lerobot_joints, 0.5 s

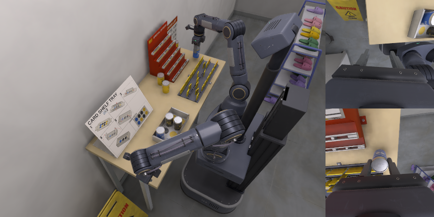R joints -4 24 -43 77 0 73 -34, 446 -469 909, 0 0 -100, -1 -100 0, 45. L joints 13 -3 -35 92 -6 87 -51, 250 474 959, -1 -26 -97, -6 -96 26, 60. Torso joints 382. Base. Camera 35 755 1851, 31 -53 -79, -88 -48 -2
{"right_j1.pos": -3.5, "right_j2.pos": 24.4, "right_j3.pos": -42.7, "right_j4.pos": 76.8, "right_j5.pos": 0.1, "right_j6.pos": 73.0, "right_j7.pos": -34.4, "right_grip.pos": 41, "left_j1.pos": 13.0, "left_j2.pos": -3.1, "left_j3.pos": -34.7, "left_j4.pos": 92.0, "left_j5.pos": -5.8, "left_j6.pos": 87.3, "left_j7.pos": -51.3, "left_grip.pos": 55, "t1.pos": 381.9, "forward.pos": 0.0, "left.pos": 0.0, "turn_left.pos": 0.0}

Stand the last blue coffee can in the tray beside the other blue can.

{"right_j1.pos": -11.5, "right_j2.pos": 19.3, "right_j3.pos": -45.1, "right_j4.pos": 66.7, "right_j5.pos": -3.5, "right_j6.pos": 89.0, "right_j7.pos": -30.6, "right_grip.pos": 32, "left_j1.pos": 13.0, "left_j2.pos": -3.2, "left_j3.pos": -34.8, "left_j4.pos": 92.0, "left_j5.pos": -5.8, "left_j6.pos": 87.3, "left_j7.pos": -51.4, "left_grip.pos": 55, "t1.pos": 381.9, "forward.pos": -0.1, "left.pos": 0.2, "turn_left.pos": 0.0}
